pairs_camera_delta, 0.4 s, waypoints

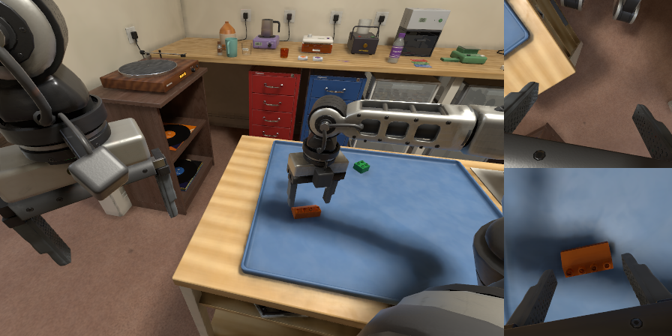R 133 72 535, 0 78 62, 99 -9 11, 76. L -158 71 276, 0 78 62, -84 34 -43, 110. Base. Camera 1225, 0 -78 -62

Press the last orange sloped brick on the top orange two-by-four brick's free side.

R: position x=-1 y=+9 z=+6 rotation rx=+0.0 ry=+0.4 rz=+0.4 | L: position x=+0 y=+0 z=+0 | base forward=+0 left=+0 turn_left=+0.0
